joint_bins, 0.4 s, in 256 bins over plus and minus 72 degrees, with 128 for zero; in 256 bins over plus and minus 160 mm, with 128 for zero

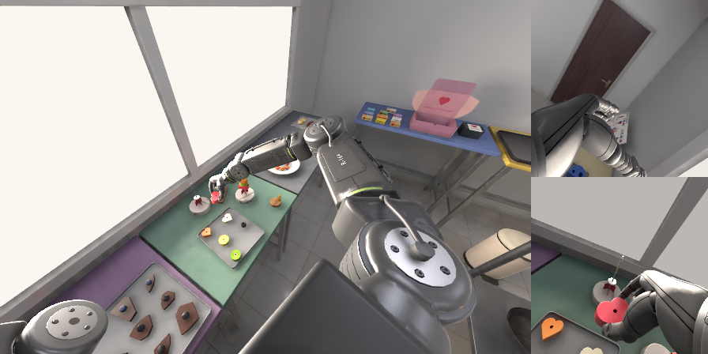R joints 89 49 -122 82 90 -16 36, 605 -236 137, -4 34 -94, 99 11 0, 26, tips 13 13 105, 12 64 105, 5 38 53, -9 35 47, -18 35 43. L joints 56 -13 32 137 109 71 -111, 360 506 537, 68 70 -22, 72 -69 5, 81, tips 13 10 103, 18 -89 104, 3 -90 105, -11 -90 102, -24 -88 86. Torso joints 764. Base. Head -42 43. Camera 116 -57 690, 54 -49 -68, -68 -74 0

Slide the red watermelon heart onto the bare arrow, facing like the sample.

125 121 141 123 89 106 186 33 127 128 128 128 128 128 128 128 128 128 128 128 128 128 128 128 128 128 128 128 128 128 255 128 128 128 128 128 128 128 128 128 128 128 128 128 128 128 128 128 128 128 128 128
